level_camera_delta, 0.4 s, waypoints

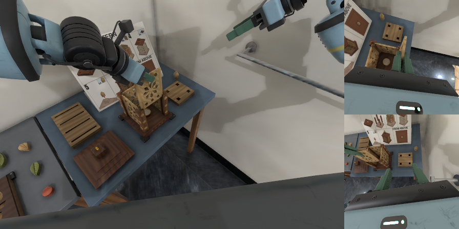R 191 187 465, -60 70 38, 55 1 84, 55. L -74 288 375, 46 74 49, 73 0 -69, 6. Base. Head -7 52. Camera 551, 0 79 62, 100 0 0

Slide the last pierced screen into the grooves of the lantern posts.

R500500500 L502570501500500499494 B500500500
